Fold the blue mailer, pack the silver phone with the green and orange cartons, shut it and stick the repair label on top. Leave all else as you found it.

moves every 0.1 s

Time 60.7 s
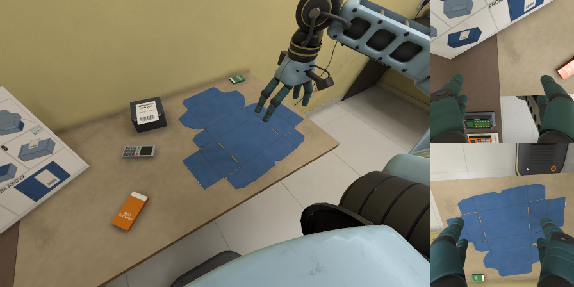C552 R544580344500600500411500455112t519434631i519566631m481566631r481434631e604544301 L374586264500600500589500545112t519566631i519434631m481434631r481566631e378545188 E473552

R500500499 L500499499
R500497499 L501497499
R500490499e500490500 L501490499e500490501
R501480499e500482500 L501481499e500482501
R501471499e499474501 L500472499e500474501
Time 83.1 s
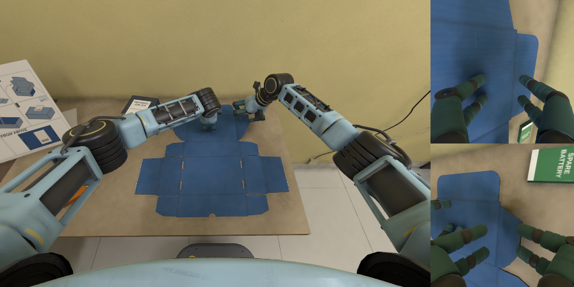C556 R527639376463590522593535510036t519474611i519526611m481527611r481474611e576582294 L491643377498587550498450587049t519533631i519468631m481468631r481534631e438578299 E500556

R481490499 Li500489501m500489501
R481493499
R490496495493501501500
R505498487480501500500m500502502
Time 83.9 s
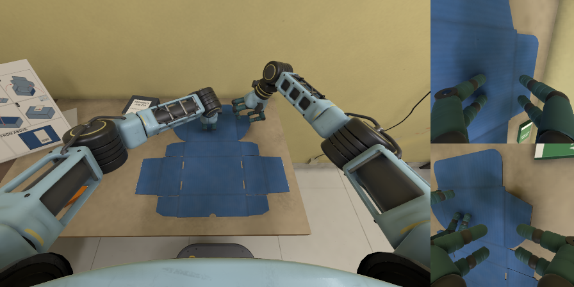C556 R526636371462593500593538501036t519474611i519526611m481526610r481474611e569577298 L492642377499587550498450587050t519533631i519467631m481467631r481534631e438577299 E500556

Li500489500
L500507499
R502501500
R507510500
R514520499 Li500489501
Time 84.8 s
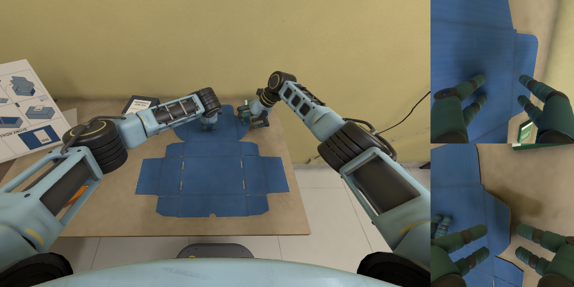C556 R532646371462592499592538501036t519474611i519526611m481526610r481474611e568579298 L492642377499587550498450587050t519533631i519467631m481467631r481534631e438577299 E500556

R485507499
R481503499500500499500t500501500m500499500r500501500
R482496500t500503498i500496498m500496498r500504498 Lm500487501
R485489501t500501500i500500499m500499500r500501500
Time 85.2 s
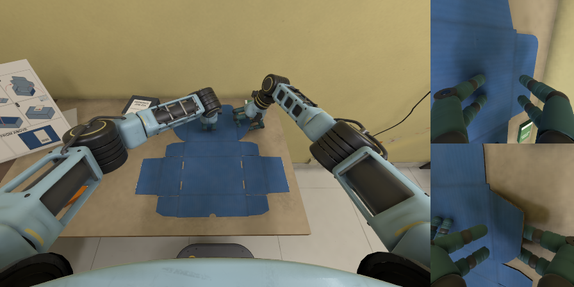C556 R527647371462593499593538501035t519475610i519526610m481525610r481475610e564578298 L492642377499587550498450587050t519533631i519467631m481467631r481534631e438577299 E500556

R486485501t500503499i500495498m500495498r500505498 Li500488501
R486484500t500499500i500501500m500501500r500499500
R486486500
R487488500
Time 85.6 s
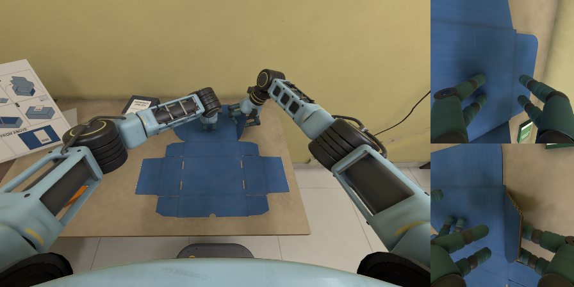C556 R522642371463593500593537501034t519475610i519525610m481525610r481476610e563577299 L492642377499587550498450587050t519533631i519467631m481467631r481534631e438577299 E500556

R490492500
Ri500499499
R498498499m500499499 Lm500487500
hold
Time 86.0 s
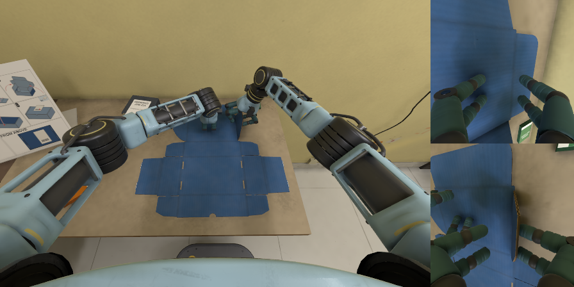C556 R520641371463593499593537501035t519475610i519526610m481526610r481475610e562577299 L492642377499587550498450587050t519533631i519467631m481467631r481534631e438577299 E500556

hold
Li500489501
R500500499t500504500r500504500
R501502498i500501500m500501500r500504499
R502503497t500504499i500500501m500500501r500504499
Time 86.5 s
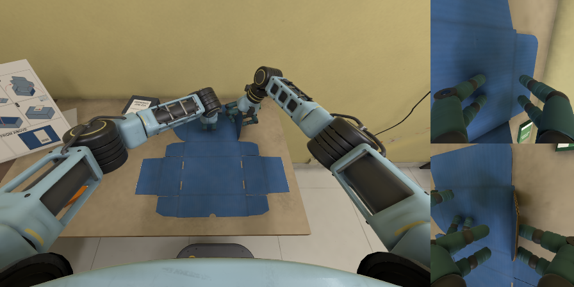C556 R520641371462593499593538501032t519477610i519526610m481526610r481477610e562577299 L492642377498587550498450587050t519533631i519467631m481467631r481534631e438577299 E500556

R503504496500501500500t500506499i500500501m500500501r500505499
R503505496i500499500m500499500r500505500
R504506496t500505500i500500499m500500499r500505500
R504506495t500505500i500500499m500500499r500505500
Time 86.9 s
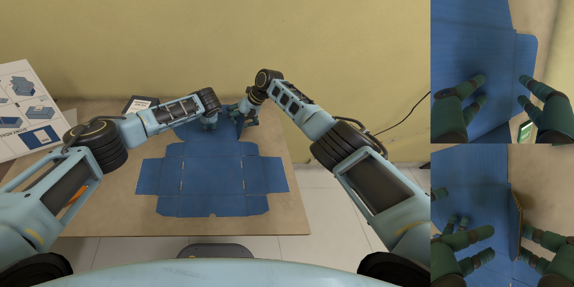C556 R521642370462593500593538500027t519483609i519526611m481526611r481482609e564579298 L492642377498587550498450587050t519533631i519467631m481467631r481534631e438577299 E500556

R505507495t500505500i500501500m500501500r500505500e508502498
R505507495t500505500i500500501m500500501r500505500 Lm500487501
R505506496t500505500r500505500
R503505497t500505500r500505500
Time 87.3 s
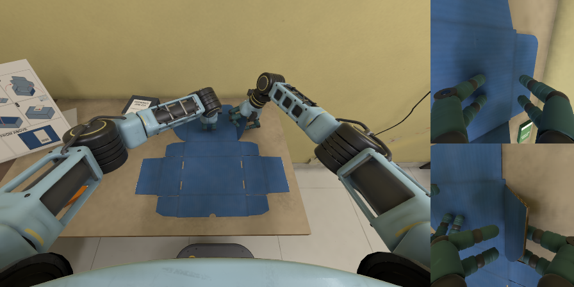C556 R523644369462593500593538500021t519489609i519527611m481527611r481488609e567579297 L492642377498587550498450587050t519533631i519467631m481467631r481534631e438577299 E500556

R503504498t500505500r500505500
R502503498t500505500m500501500r500505500
Ri500501500m500501500r500505500
Rt500500499i500497499m500497499r500501499 L500499491t500488500i500509501m500508501r500488500
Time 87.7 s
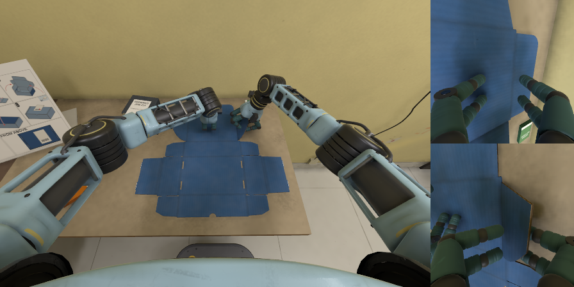C556 R523645368462593500593538500015t519495609i519526611m481527611r481494609e568580297 L492642377498587550498450587050t519533631i519467631m481467631r481534631e438577299 E500556

Rt500503496i500489495m500489495r500506494 L499483476501501498500i500511500m500511500e473495501
Rt500507493i500482490m500481490r500511489 L498475457503502497500t500488500i500512500m500512500r500488500
R500498498t500509491i500480486m500479486r500514486 L496476440505504495500t500488500i500514499m500514499r500487500
Rt500506495i500487491m500486491r500510491 L495489427506505494500t500497499i500506499m500505499r500495499
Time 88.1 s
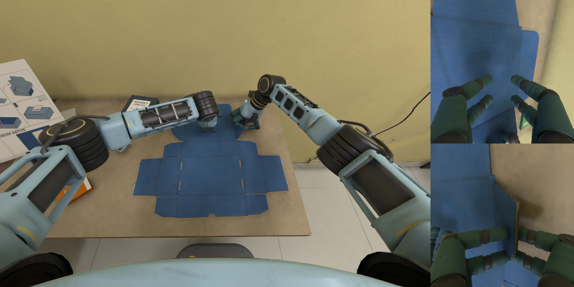C556 R523645368462593500593538500000t519499604i519515606m481515606r481500603e568580296 L492636366502585553499447585024t519519631i519479631m481479631r481520631e426576297 E500556

Rt500509496i500489492m500489491r500512493 L495497423506506492500t500488495i500518493m500518493r500482493
Ri500490493m500490492 L495501422506506492500t500497499i500503499m500503499r500496499
Rr500512492 L496502422506506492500t500488497i500516494m500516494r500484494
Ri500489491m500489491r500512491 L496502422506506492500t500502503i500497503m500498503r500503503
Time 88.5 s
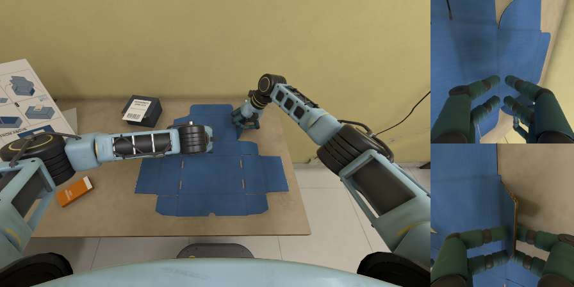C556 R523645368462593500592538500000t519501605i519515606m481516606r481501604e568580297 L491635342513580559500441580004t519511629i519490628m481490628r481509628e411580290 E500556

Rt500508494m500488490 L496502422506506492500t500496499i500508498m500508498r500492498
L496504423506506493500t500504502i500494503m500494503r500506503
L497506424506506493500t500503501i500495502
L499512436504505494500
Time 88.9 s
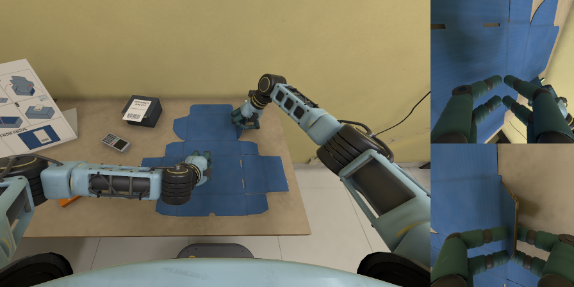C556 R523645368462592500592538500000t519501605i519516606m481516607r481502604e568580297 L489636317523574564500435576004t519511630i519490630m481490630r481510630e401585281 E500556

L501520454503503495500
L503525474m500499501r500502501
L503525488
L503519495
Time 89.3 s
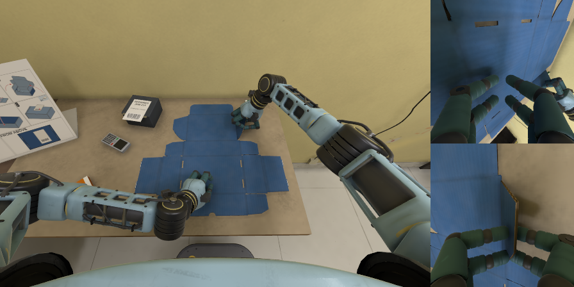C556 R523645368462592500592538500000t519501605i519516606m481516607r481502604e568580297 L490643306528571565499433574009t519513631i519487631m481487631r481513631e400590276 E500556

L501511498
hold
Li500493503
Rr500511489 Li500491504
Li500489505
R501501499501500500500 Li500487505
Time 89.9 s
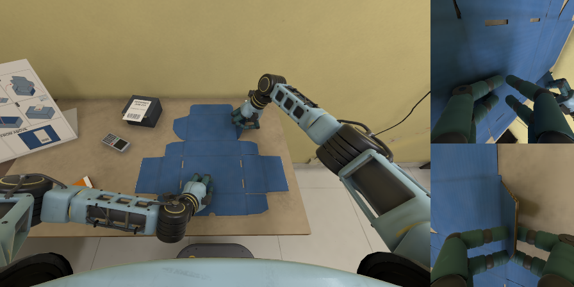C556 R523645369462592500592538500000t519501605i519516606m481516607r481502604e568580297 L490645305528571565499433574002t519513631i519494628m481487631r481513631e401591276 E500556

R500494499508500503500 Li500486506
R500486497516499508500 Li500485506
R502475493525497514500 Li500483506
R505468486531495520500 Li500482506
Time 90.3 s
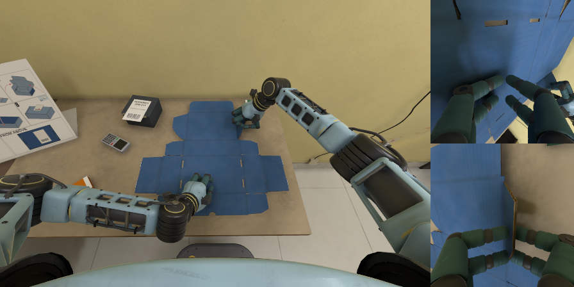C556 R523641368456589512590544507000t519502605i519516606m481515606r481502604e579584292 L490645305528571565499433574002t519513631i519494628m481487631r481513631e401591275 E500556

R506463479537491526500t500507493i500488491m500489492 Li500480506
R506461472541486530500 Li500479507
R506462466544481531500 Li500477507
R506465463545477530500 Li500476507
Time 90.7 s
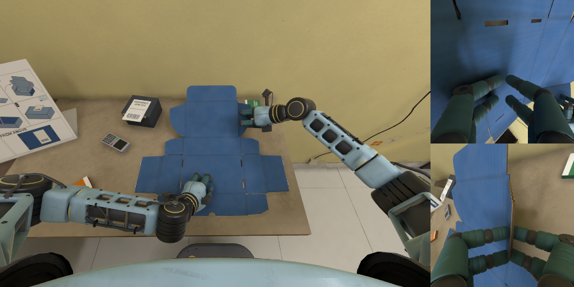C556 R524629361429559537570558541000t519503605i519516605m481515606r481502604e598592272 L490645305528571565500432574003t519513631i519494629m481487631r481513631e400591275 E500556

R506471461545475527500i500488493r500512488 Li500474507
R507476460546473523500 Li500473506
R506482459546470520500 Li500472506
R504486458547467516500r500512485 Li500471506
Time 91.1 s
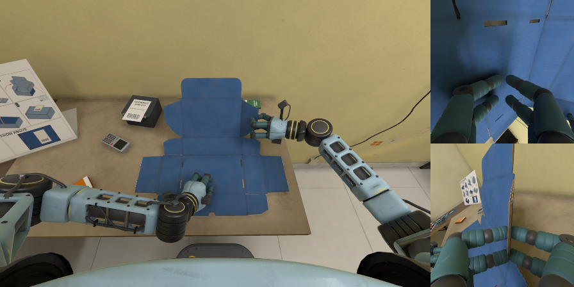C556 R526620348407519532537541583000t519503605i519516605m481515606r481502605e597602257 L490645305528571565500432574004t519513631i519493629m481487631r481513631e400591276 E500556

R502491457546464512500 Li500470506
R500495456546464507500 Li500469506
R499499456546464502500 Li500468506
R497503456546464497500t500507493i500489494m500489493 Li500466506
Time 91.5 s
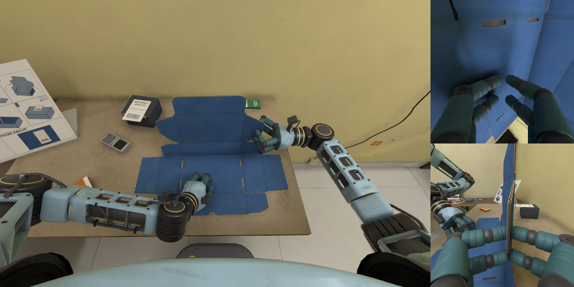C556 R526617333400501499499494600000t519503605i519516605m481515606r481502604e591605259 L490645305527571565500432574004t519513631i519493629m481487631r481513631e400590276 E500556

R496507457545465492500 Li500465506
R495511459544467488500 Li500464506
R495515461541471485500e511490504 Li500463505
R494516465537477485500i500490496m500489494r500512485e514492497 Li500461505
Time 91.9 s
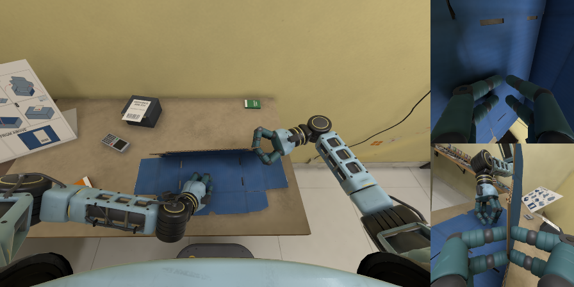C556 R526621320407521469463450578000t519503605i519515605m481516605r481503603e592603262 L489644305527571565500432573004t519513631i519492629m481487631r481513631e400590276 E500556

R494513474526484489500e511494495 Li500460505
R494506487512493495500t500505495i500492497m500491496r500509491e505498497 Li500461505
R496497503493503503500t500502498i500497498m500497498r500503497 Li500460504
R497489516478512510500t500499500i500500499m500501499r500499500
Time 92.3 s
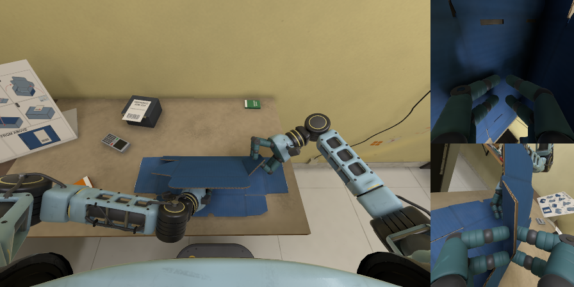C556 R526624315413534465451439563000t519502605i519516606m481517606r481503603e595602261 L490644305527571565500432574007t519513631i519489630m481487631r481513631e400590276 E500556

R498484527465521514500t500497500i500502499m500503499r500497500 Li500460504
R499483534457528515500t500499500i500500499m500500499r500499500
R499486538454530512500t500498500i500502499m500501499r500497500 Li500460504
R499488540454529509500t500493501i500504502m500504502r500492502 L500506500499500499500
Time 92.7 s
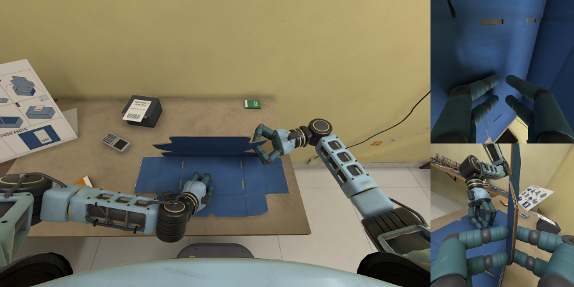C556 R526619325402508481479468593002t519500605i519518605m481518605r481500603e592604261 L490644305527571565500432574007t519513631i519489630m481487631r481513631e400590276 E500556

R498493540457525505500t500484503i500509506m500506504r500480504
R498496539460521502500t500487503i500509506m500504503r500483505
R498500537464517499500t500486503i500515510m500505503r500485504
R498502534467513498500t500490502i500513509m500503502r500491503 Li500460504
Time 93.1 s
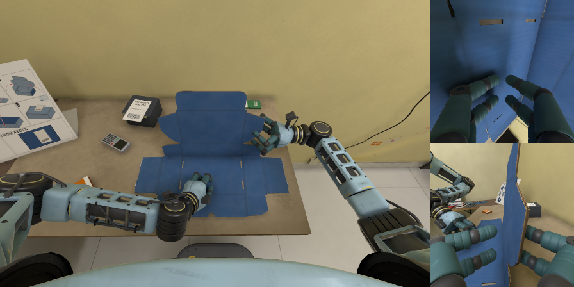C556 R526617338400501504504514599027t519485608i519528612m481524609r481483607e591605262 L490644305527571565501433574008t519513631i519489630m481487631r481513631e401590276 E500556

R498505530471510498500t500491501i500505503m500503502r500493501e500493514
R499506526475508498500t500494501i500499499m500503502r500494501
R499507523479506497500i500494495m500502502r500496501
R501506519482505497500t500497502i500495496m500503503r500497502
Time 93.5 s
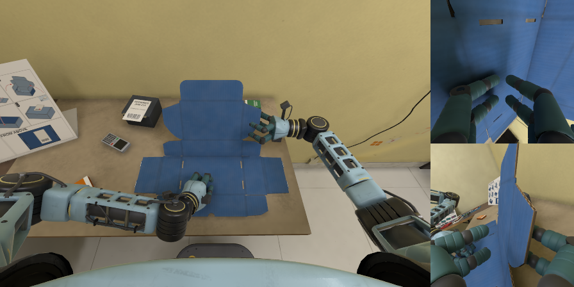C556 R525619348401506512513543589039t519476609i519531615m481527611r481476609e590602267 L490644305527571565501433574008t519513631i519489630m481487631r481513631e401590276 E500556

R511503511487503498500i500495496
R523500503m500499500
R533498497m500498498
R534497495 Li500460504
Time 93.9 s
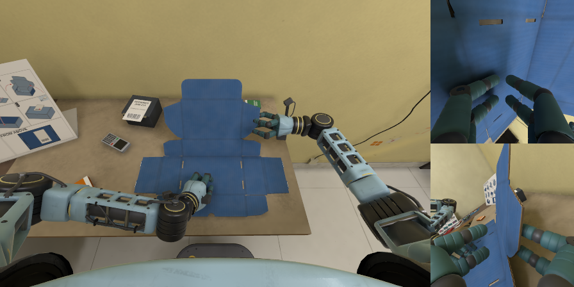C556 R531620350401509514516552584037t519474611i519527611m481528612r481474611e592600268 L490644305527571565501433574008t519513631i519488630m481487631r481513631e401590276 E500556

R525498496
R513499498
hold
hold
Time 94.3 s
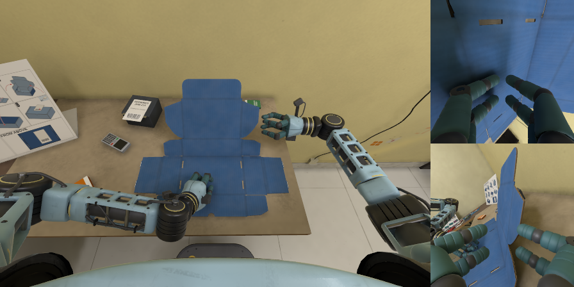C556 R537619349401509514516552584037t519474611i519526611m481527611r481474611e594599267 L490644305527571565501433574008t519513631i519488630m481487631r481513631e400590276 E500556

hold
R500504487493502487500t500498501i500502501m500502501r500498501 L500484513t500499500i500479505m500501500r500499500
R500508473486503474500 L501462528t500495498i500502500m500509497r500491497
R500511461481505464500r500498501 L502447547t500487494i500520491m500520490r500480490e496469522
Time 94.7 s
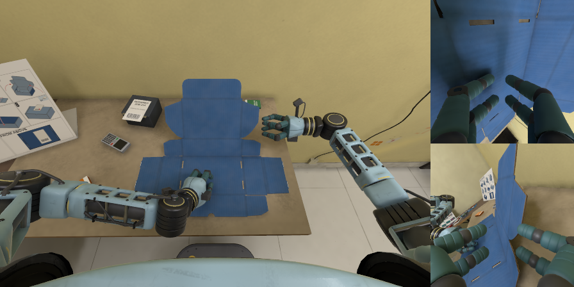C556 R538620346403521514524555580039t519473612i519527611m481527612r481473611e599597263 L490640308527572564500433574017t519511630i519478634m481488631r481511631e400588277 E500556

R499512457479505461500i500501501m500501501r500499501 L503443556t500481490i500540479m500529483r500471483e498464525
R498512456478505460500 L503446562t500485492i500531482
R496512457479504460500 L503449565500501499500t500505503i500498501m500498501r500502501
R493512457484500462500 L503453568i500498501
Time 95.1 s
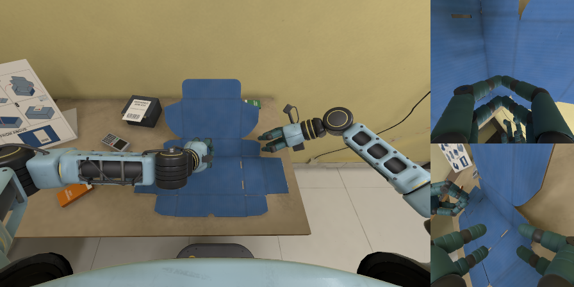C556 R537626332423564509553556564040t519472612i519528612m481528612r481472612e612585258 L491622328528572564500433574000t519505628i519494629m481494628r481505628e400577286 E500556

R488511458490493464500 L502460568t500505502
R481508459500483468500 L501476562t500500499i500503499m500503499r500497499
R475505461507473471500 L500493553t500494497i500510495m500511495r500489495
R469503461512466474500 L499508542501500500500t500490495i500515492m500515492r500485492
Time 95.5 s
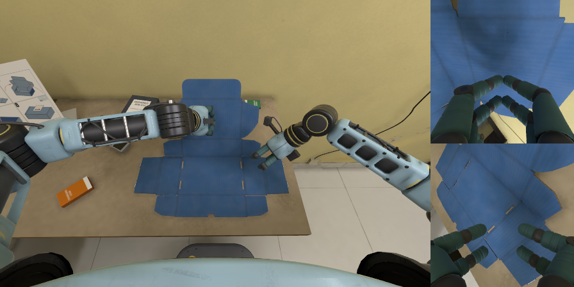C556 R532630318452588497562536570040t519472612i519528612m481528612r481472612e611583264 L492613349529572563500434575000t519508629i519495629m481494629r481506629e404570291 E500556

R467502462513463475500 L499515535t500491496i500514492m500515492r500485492
R466503461514462476500 L499514534t500497499i500505498m500506497r500494497
R467504459515463476500e464510534 L499510536t500503502i500497502m500498501r500502501
R467508450519467477500e463513528 L499511532i500496501
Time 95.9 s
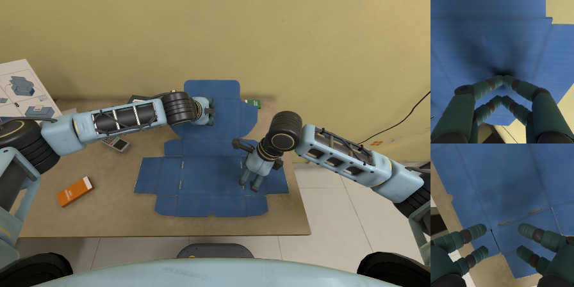C556 R522631305481598498533509594040t519472612i519528612m481528612r481472612e601587274 L492617362529572564500434575000t519508629i519495629m481494629r481506629e408571293 E500556

R468513441524472479500e461518520 L499513525r500502501
R473522441531479483500e464524509 L499512513t500499500i500502499m500502499r500498499
R479529449534486489500e468526500 Lt500494497i500509496m500509495r500491495
R488523467527492495500e479519496 L500504500t500492496i500513494m500513493r500487493
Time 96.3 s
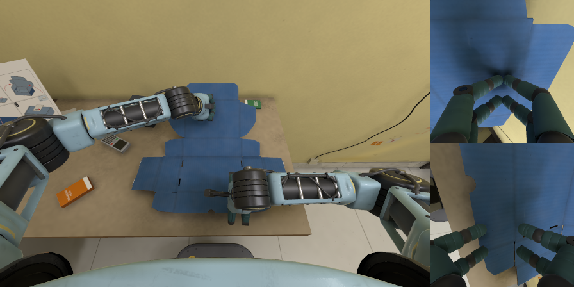C556 R514638288500596526504474596040t519472612i519528612m481528612r481472612e590593278 L492620369529571564500433575000t519508630i519494629m481493629r481507629e411572294 E500556

R494512483 Lt500504501i500494502m500495502r500505502
Lt500502501i500497501m500498501r500502501
R500501499501500500500
Lt500497499i500503499m500504498r500496498
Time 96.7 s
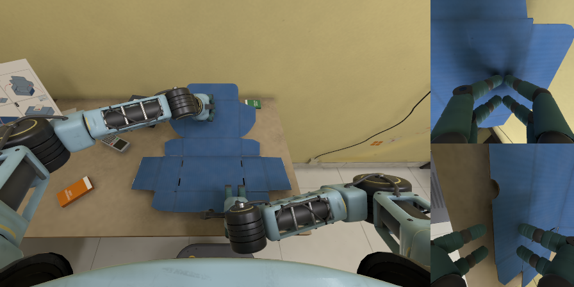C556 R512641284500592539501461592040t519472612i519528612m481528612r481472612e587596277 L492621369529571564500433574001t519510630i519492629m481492630r481508630e411572294 E500556

R500500499 L500499498t500492497i500511495m500511495r500489495
Lt500489495i500516492m500516492r500484492
R500502499 Lt500494497i500510495m500511495r500489495
R499504501 Lt500501500i500500501m500501500r500499500
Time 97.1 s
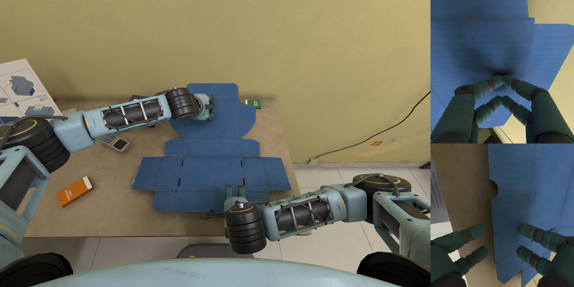C556 R512641284500592539501461592040t519472612i519528612m481528612r481472612e587596277 L492621369529571564500433574000t519507629i519495628m481494628r481506628e411572294 E500556

R499506506 Lt500503501i500497501m500498501r500502501
R499505512
R500505518 L500494487i500499500
R500504520 L500484466t500496499i500505498m500505498r500495498
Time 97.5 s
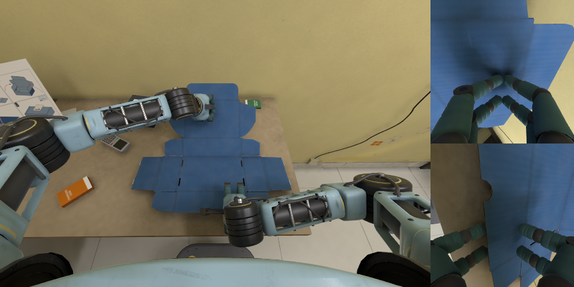C556 R512643288500592539501461592040t519472612i519528612m481528612r481472612e587596278 L492620368529571564500433574000t519509630i519493629m481492630r481508630e411572294 E500556

R500503517 L499477446499501499500t500499502i500500502m500500502r500500502
L498478435497501499500t500499501i500500502
L497489438491502497500t500498501i500500502m500501502r500499502
L495506449482502495500t500497498i500503498m500504498r500496498
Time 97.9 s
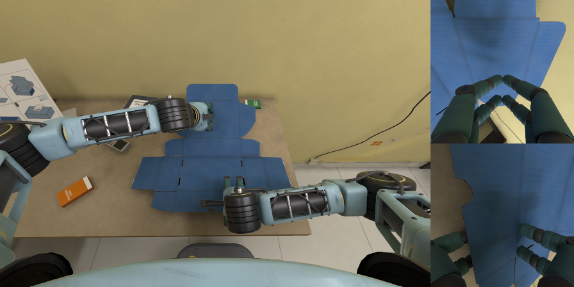C556 R512644292500592539501461592040t519472612i519528612m481528612r481472612e588595278 L492614350530572562500435576000t519508631i519493631m481492631r481508631e403570290 E500556

L494521460474503493500t500487494i500518491m500518490r500482490
L493530467469504492500t500479488i500530480m500531479r500469479
L493533470468504491500t500484492i500523486m500523486r500477486
L493533471467504490500t500492496i500513493m500513493r500487493
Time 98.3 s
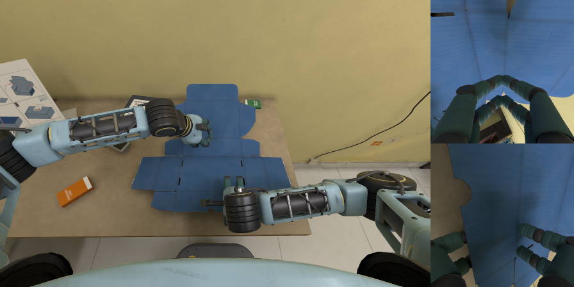C556 R512644292500592539501461592040t519472612i519528612m481528612r481472612e588595278 L490622337539585536499461592000t519505630i519495630m481495630r481505630e399571287 E500556

L494535472468504490500t500499499i500503498m500503498r500498498
L494537475470503491500t500501500i500501499m500501499r500499499
L496538480477503493500m500501499r500499499
L497537486486502495500
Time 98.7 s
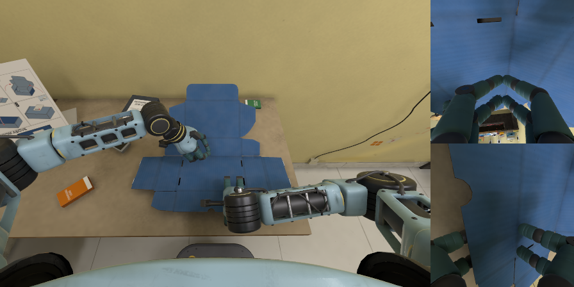C556 R512644292500592539501461592040t519472612i519528612m481528612r481472612e588595278 L488635328548587505500494600000t519507630i519494630m481493630r481507630e398575284 E500556

L499533492494501498500
L499528496
R501499500499500500500 L499520498t500498499
R501498501497500500500 L499514499
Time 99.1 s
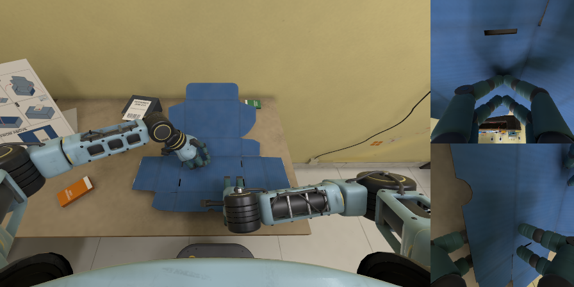C556 R512644293500592539501461592040t519472612i519528612m481528612r481472613e588595279 L488643327550586500501499600000t519508630i519495628m481493630r481507630e399579284 E500556

R500494504496500500500
R500488507 Lt500489495i500514494m500516492r500484492
R500483511 Lt500480488i500527483m500529480r500471480
R500481514 Lt500475485i500533477m500534474r500466474
